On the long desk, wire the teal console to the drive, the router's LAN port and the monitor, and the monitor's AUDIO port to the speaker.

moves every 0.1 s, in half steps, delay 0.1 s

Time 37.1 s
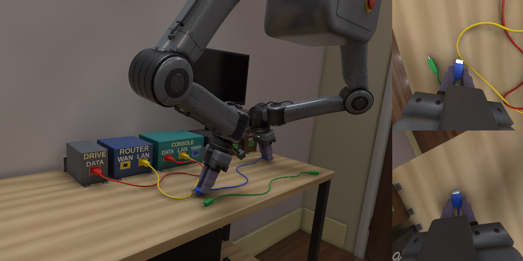C511 R583585547530594517550500413023e648513508 L509585446468594488466500594022e483504383

R484472496498464500500 L501468520500524500500
R482474495500462500500 L500470526500526500500
R479476495500462500500 L501472533500526500500
R475480492500464500500 L503476537500526500500
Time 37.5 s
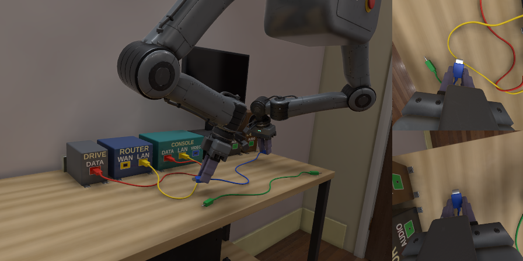C511 R580579546524594524571500429023e652510513 L509578450466594494483500598022e476501386

R471484488500464500500 L504480545500526500500
R469484488500462500500 L503484549498526500500
R467486487500462500500 L504486553500526500500
R466490485500464502500 L506490555500526500500
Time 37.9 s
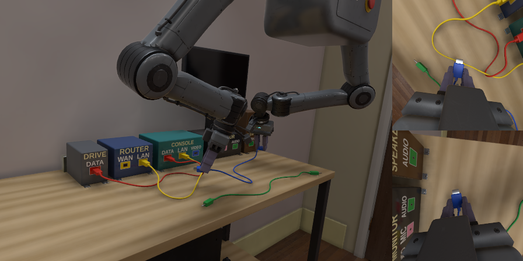C511 R574575544517594530588500452023e652508517 L510574459466594501503500600022e476502391

R462492480500464502500 L504494559500526500500
R460492482500462500500 L505496561500526498500
R460494482500462500500 L507498566502526498500
R458496480500462500500 L506500568502526500500
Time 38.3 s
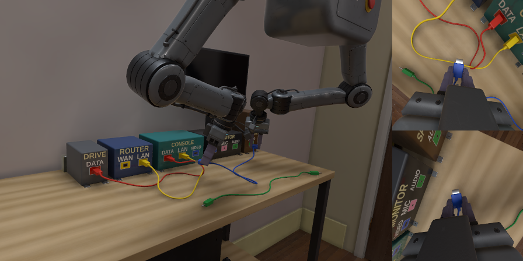C511 R566573541507594534598500479023e651508520 L511572472467594507523501597022e480506395

R458498480500462500500 L506502568500526500500
R456500482498464500500 L504502569500526500500
R458500480498464500500 L507506566500526500500
R458502480500464502500 L505508565502526500500
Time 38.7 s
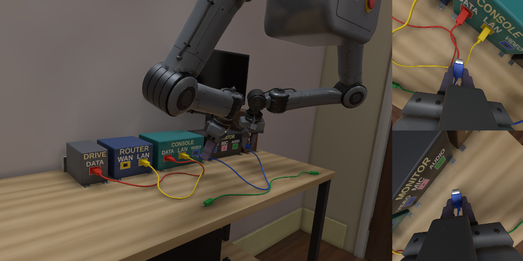C511 R557572536498594534600500508023e647509521 L512572488469594514542500591022e487511401

R460502484500462502500 L505510563502526500500
R460502486500462500500 L503510561500526500500
R462504486500462500500 L500512555500526500500
R465504491500464500500 L499514548500526500500
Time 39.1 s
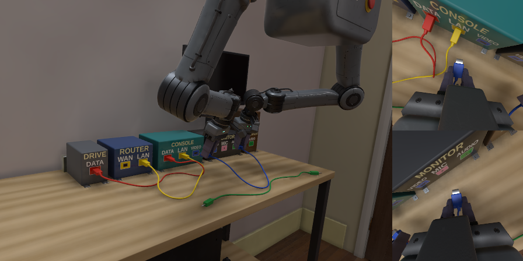C511 R548573532488594532593500536023e644511520 L513575502472594520559500581022e494514407

R471504494500466500500 L499512538500522500500
R474504496500468502500 L498510530502518500500
R478504501500474502500 L496512526502514500500
R481504503500482500500 L493512519500510500500
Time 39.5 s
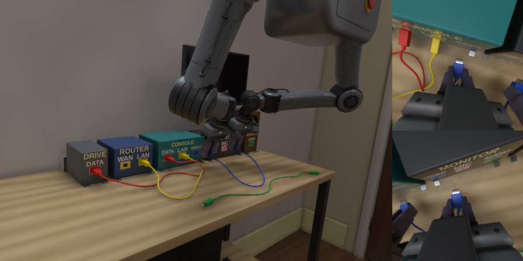C511 R541574531479594528580500560023e642512516 L513577511476594525572500570022e499516411

R487502506500490500500 L494506511
hold
L500500500
hold
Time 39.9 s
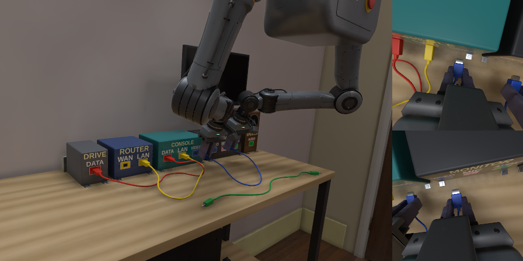C511 R538574532477594525575500567023e640514514 L512579513477594526575500566022e500516413

hold
L495500505
L490500515
L485498518502500500500
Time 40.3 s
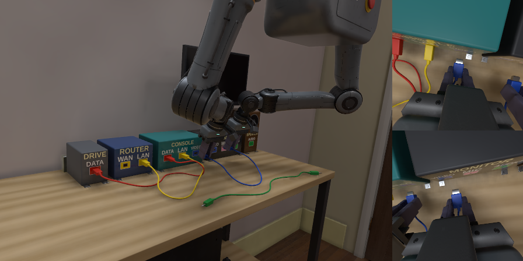C511 R538574532477594525575500566023e640514514 L511579514477594526575500566022e500516413

L488498514
L490500511
L493500509
L493498509
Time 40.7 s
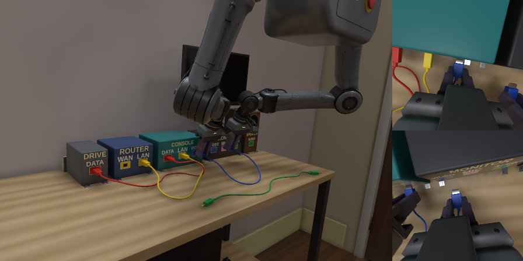C511 R538574532477594525575500566023e640514514 L509579517477594526575500566022e501516415

L486498514502500502500
L486496516
hold
hold
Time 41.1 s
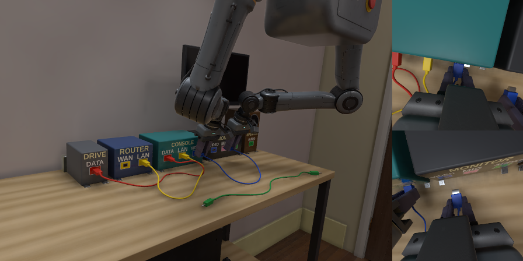C511 R538574531477594525575500566023e640514514 L508579518477594526575500566022e502516416

R497498504 L488496512
L483496520506500503500
L478496525
L476494529505500505500
L476492527507498505500
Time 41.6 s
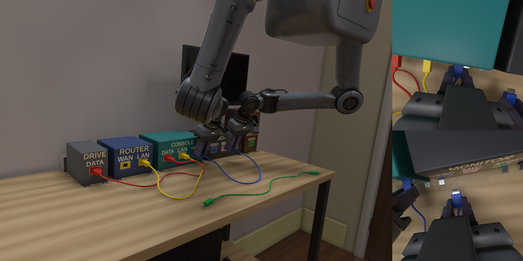C511 R538574531477594525575500566023e641514514 L507579519477594526575500566022e502516417

hold
hold
hold
L483496518506500503500
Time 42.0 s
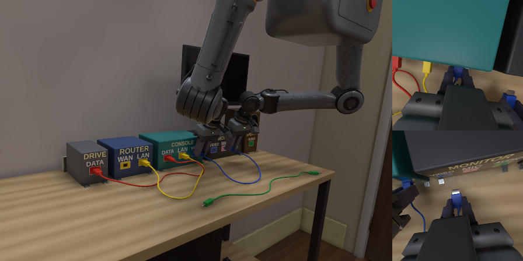C511 R539574530477594525575500566023e641514514 L507579519477594526575501566022e502516417

L490498511504500501500
L497498504
L500500500502500500500
hold
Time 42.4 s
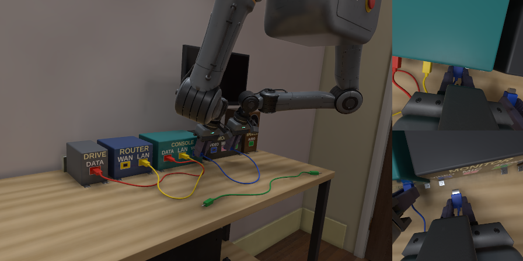C511 R538574532477594526575500566023e640514514 L507579519477594526575500566022e502516416

L500500500
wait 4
L502500498
hold
hold
hold
L502500498500500500510
L502500498500500500509
hold
hold
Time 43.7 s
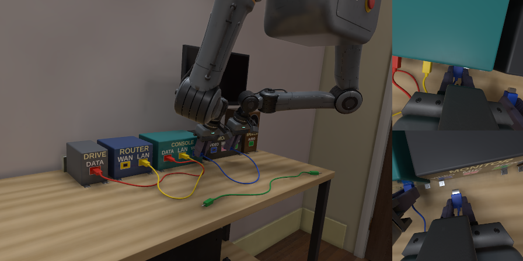C511 R538574532477594526575500566023e640514514 L507579519477594527575500566022e502516416

hold
hold
R496500497 L500492500
R489502494 L498476498
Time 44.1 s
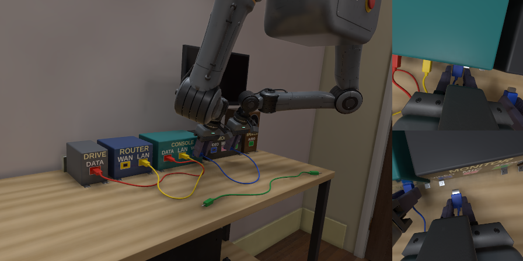C511 R538574531477594526575500566023e641514514 L507579519477594527575500566031e502516416

R481508493 L495464489
R475514492 L491462477
R475520494e471502516 L490470468
R482520499 L495484465
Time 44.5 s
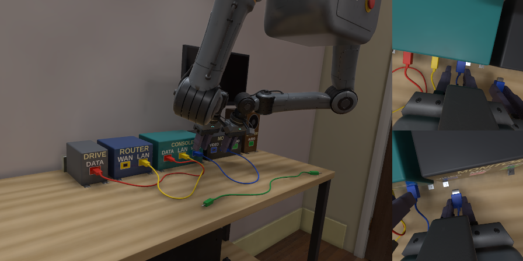C511 R533576530477594526575500566023e637514515 L506571515477594527575500566031e501516413

R491514505 L498494471
hold
hold
L500500502
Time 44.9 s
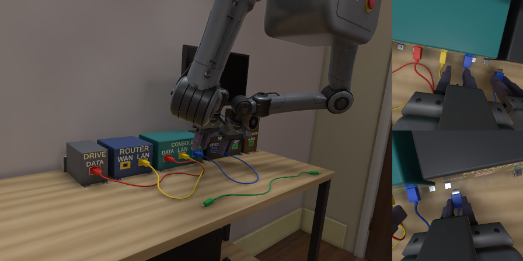C511 R532579530477594525575500566023e634514517 L506570510477594527575500566031e500516407

R500500500
R498500500
R493500507500502498500
R486500516
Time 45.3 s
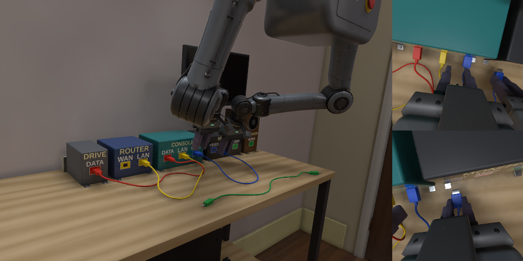C511 R531579530477594526575500566023e634514517 L506570510477594527575500566031e500516407

R483500518502500500500
R486500514
R492500511
R493500507
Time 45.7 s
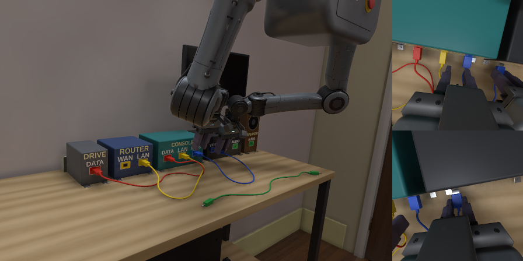C511 R528579534478594527575499566023e630515518 L506570511477594527575500566031e500516407

R490500511
R488498514502500502500
R488498514
hold
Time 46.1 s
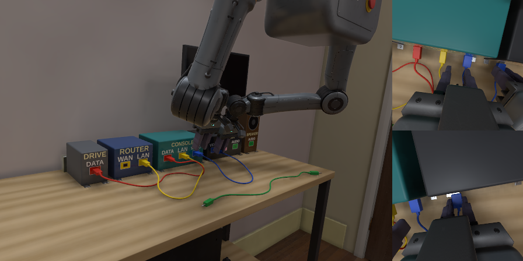C511 R527579535478594526575499566023e629515517 L506570510477594527575500566031e500516407

hold
hold
R485496518
R478496523504500503500
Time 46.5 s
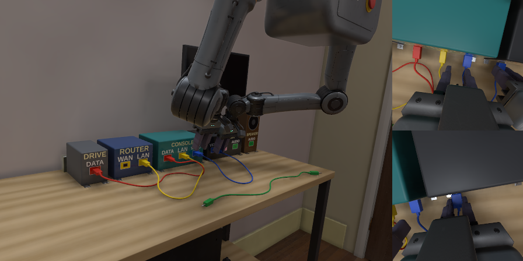C511 R527579535478594526575499566023e629515517 L506570510477594527575500566031e500516407

R476494529505500505500
R474494529505500507500
R476494527
hold
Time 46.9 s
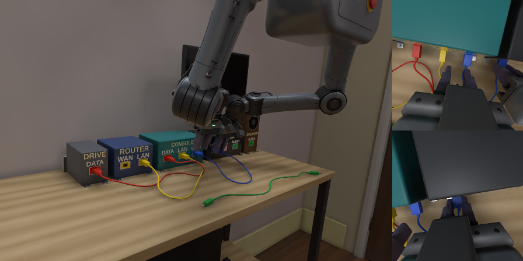C511 R527579536478594527575499566023e627515517 L507571510477594526575500566031e500516407

hold
R485496518503502505500
R493498509502502502500
R497500504
R500500498500500502500
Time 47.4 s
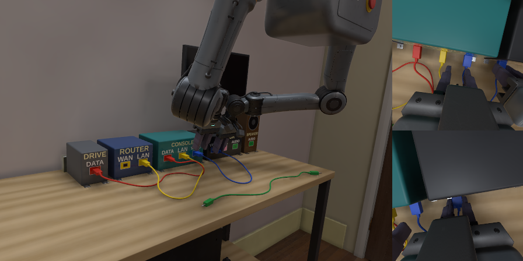C511 R527579536478594526575499566023e627515517 L506570510477594527575500566031e500516407

R500500498
hold
hold
R502500498500500500510 L500500500500500500492
R502500498500500500509
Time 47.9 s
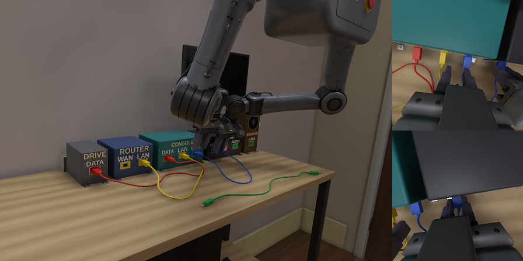C511 R527579536478594526575499566023e628515517 L506570511477594527575500566031e500516407

hold
hold
R500500500
hold
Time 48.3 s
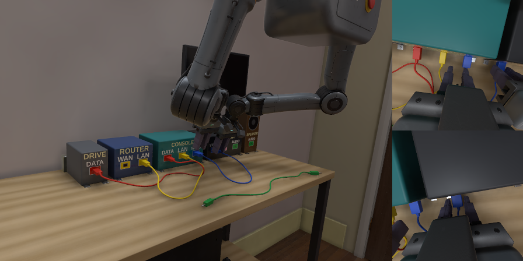C511 R527579536478594526575499566032e629515517 L506570511477594527575500566023e500516407

R502490498500504500500 L501500492500496500500
R507472495500510500500 L501502480500490500500
R511468494500518500500 L502502472500484500500
R515476494500528500500 L501502468500476500500
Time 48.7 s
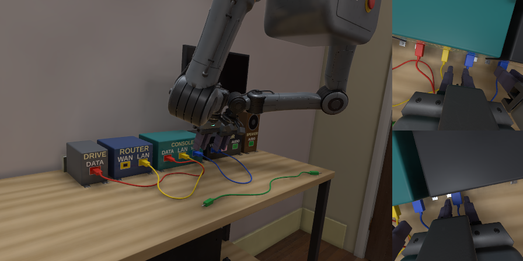C511 R528575535479594528578499562032e629515517 L506570508476594526572500570023e499516406

R521484493500534500500 L501500468500472500500
R525488492500538500500 L501502462498470500500
R530488488500538500500 L504502458498468500500
R534490487500538500500 L505502452500468500500
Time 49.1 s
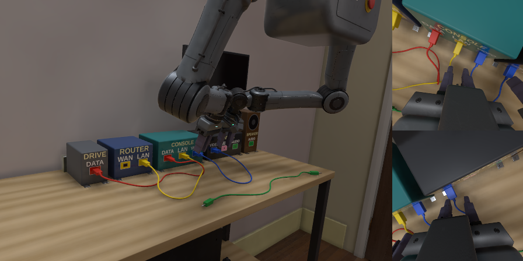C511 R533572533487594532592500540032e630514519 L506571500471594519555500584023e494514404

R540494486500538500500 L503502450500468500500
R544496486500538500500 L504504446500468500500
R551496485500538500500 L506504444500468500500
R555498484500538500500 L506502442500468500500
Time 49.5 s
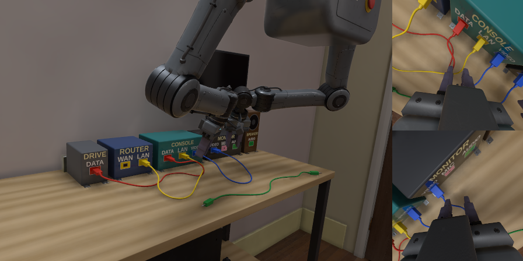C511 R542570530496594535599500511032e633512523 L507571488467594512533499594023e488511402

R559500482500538500500 L507504440498468500500
R565500483500538498500 L507504438498468500500
R569502482500538498500 L507504438500468500500
R572502480500538500500 L507506438500470500500
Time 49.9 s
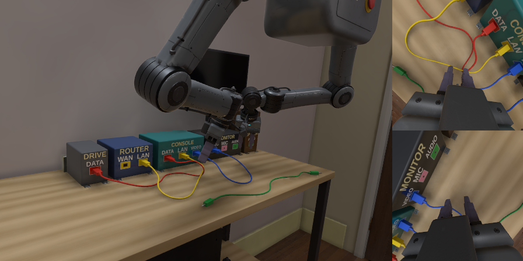C511 R556570527507594534598500482032e638509527 L509572475465594503509500600023e483508399

R576504481500538500500 L507508436500470500500
R580506481500538500500 L509506439500468498500
R581506481498538500500e552482491 L507506440498468498500
R581506481500540500500e552480489 L509508441498468500500
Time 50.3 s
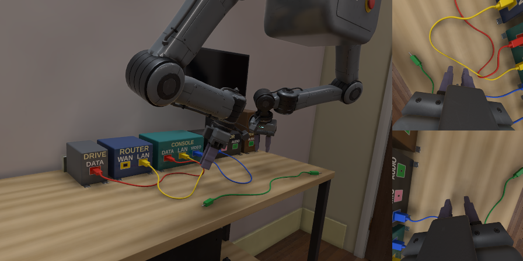C511 R575571522517594530587500451032e651504528 L511573460467594494482500598023e479504392

R581510481500538498500e550476493 L509508441500468500500
R581510483500538500500 L506508444500468500500
R581510481500538500500 L506510446500468500500
R581512483500538500500 L509510451500468500500
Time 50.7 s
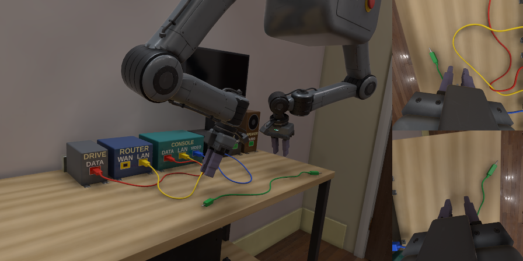C511 R591573518524594525571500430032e659500526 L512575449469594487461500592023e478503388

R575512485500538500500 L507510454500470500500
R571514484500538500500 L506510456498470500500
R567514485500538498500 L505512462498468500500
R561516487500538498500 L505512466500468500500
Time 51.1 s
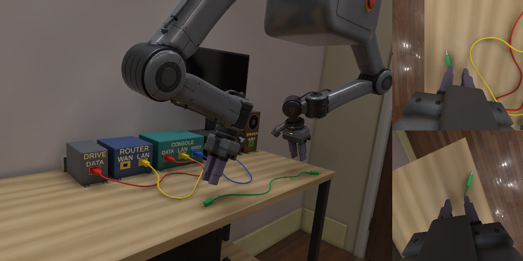C511 R608576515530594516548500412032e670495520 L514577439473594479440500580023e480502383

R550516489500536500500 L504512472500470500500
R540518490500534500500 L503512478500472500500
R529518494502530500500 L504512486500478500500
R521518497502524500500 L501514492500484502500
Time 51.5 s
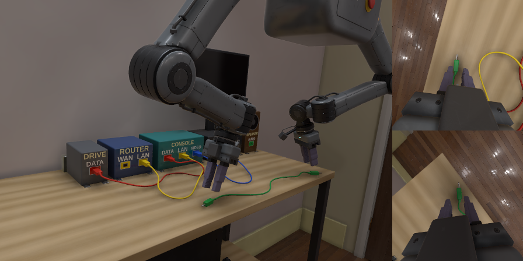C511 R618579512533594507522500402032e676495507 L515580433479594474424500564023e485503378

R512516498500514498500 L501512496500490500500
R506508499 L500504498500496500500
hold
L500500502
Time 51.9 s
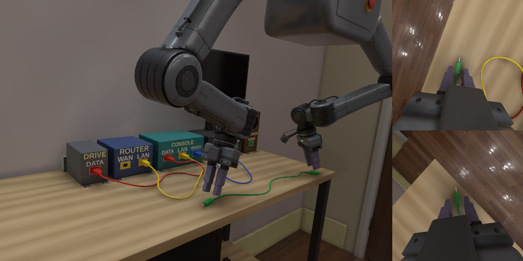C511 R620582512535594504513500401032e676496498 L515582432480594472420500559023e488504376

hold
R498506500500500502492 L500506500
R498518500 L498518500
R500524498 L498526498
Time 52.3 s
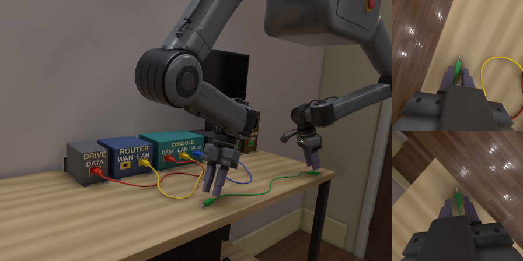C511 R620583512534594504513500401032e676496497 L515583432480594472420500560023e488504377

R502524500 L498524498
R500520502 L500520502
R500516500 L500516500
R500510498 L500510500
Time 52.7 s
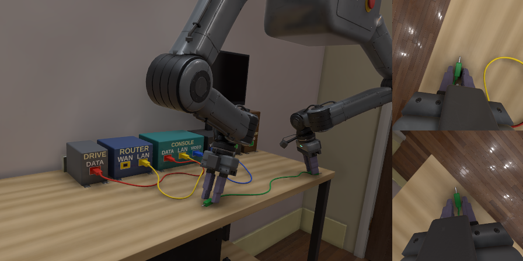C511 R620588512534594504513500401024e673499489 L515588432480594472420500560023e493506376

R500506498
hold
hold
R500500502500502500477 L500500500500498500477
hold
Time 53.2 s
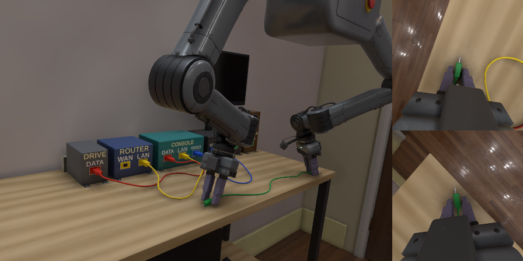C511 R620589512534594504513500401023e672500487 L514589432480594472420500560023e494506375

hold
hold
R500500500
hold
